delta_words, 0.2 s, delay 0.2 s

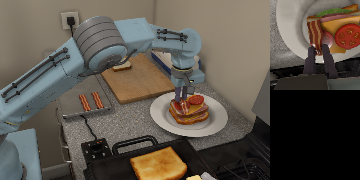R 154 537 827, 1 100 1, 94 -1 35, 14. Base. Camera 626, 1 52 85, 100 -1 0

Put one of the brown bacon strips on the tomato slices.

R right 3 down 17 near 1 tipaway 0 open 14 B500500500
